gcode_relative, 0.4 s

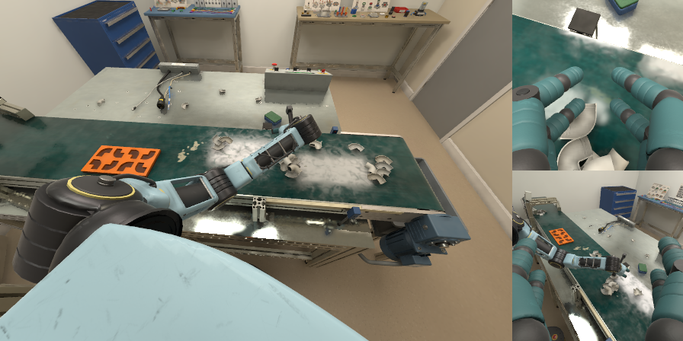R 367 -216 532, 17 97 -16, 98 -16 9, 112, tips 19 -66 131, 19 66 131, -19 66 131, -19 -66 131. L 626 203 63, 50 47 -72, 68 -73 0, 26, tips 19 21 131, 19 -21 131, -19 -21 131, -19 21 131. Base. Head 30 55. Camera 116 34 560, 49 29 -82, 50 -87 0

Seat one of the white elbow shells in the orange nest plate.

T2 G91 G1 X-0.7 Y1.0 Z-15.1 A0.1 B0.0 C0.8 S14.4
T2 M100 (thumb) 0.0 -5.2 -0.1
T2 M100 (index) 0.0 5.9 0.0
T2 M100 (middle) 0.0 5.9 0.0
T2 M100 (ring) 0.0 -5.9 -0.1
